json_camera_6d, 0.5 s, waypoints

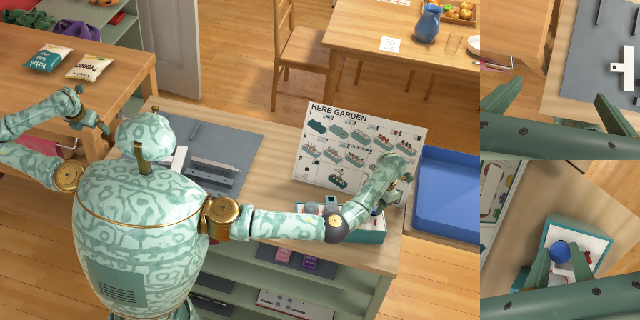R 455 161 1661, -4 70 72, 46 65 -61, 30. L -519 -112 1724, 12 33 93, 95 23 -21, 110. Base. Camera 1391, 2 -70 -72
{"right": {"position": [0.455, 0.161, 1.661], "rotation": [0.889, -0.301, 0.344, 0.455, 0.651, -0.608], "gripper": 0.030}, "left": {"position": [-0.519, -0.112, 1.724], "rotation": [0.280, -0.915, 0.291, 0.952, 0.226, -0.206], "gripper": 0.110}, "base": [0.000, 0.000, 0.000]}

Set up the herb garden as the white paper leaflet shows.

{"right": {"position": [0.455, 0.169, 1.667], "rotation": [0.889, -0.301, 0.344, 0.456, 0.650, -0.608], "gripper": 0.000}, "left": {"position": [-0.519, -0.112, 1.724], "rotation": [0.280, -0.915, 0.290, 0.952, 0.226, -0.206], "gripper": 0.110}, "base": [0.000, 0.000, 0.000]}
